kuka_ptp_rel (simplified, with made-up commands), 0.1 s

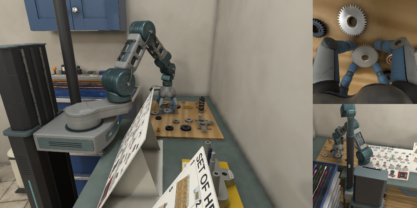R joints -37 -20 31 111 0 39 0, 396 409 829, 0 0 -100, 55 84 0, 64, tips 0 -41 157, 43 0 157, 0 42 157, -41 0 157. Torso joints 573. Base. Camera 447 -700 1292, -10 93 -36, 99 11 0

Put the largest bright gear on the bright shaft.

GRIP(56.9)
SET_thumb({thumb_x 0.0, thumb_y 2.3, thumb_z 0.0})
SET_index({index_x -2.3, index_y 0.0, index_z 0.0})
SET_middle({middle_x 0.0, middle_y 2.6, middle_z 0.1})
SET_ring({ring_x -4.2, ring_y 0.0, ring_z 0.2})
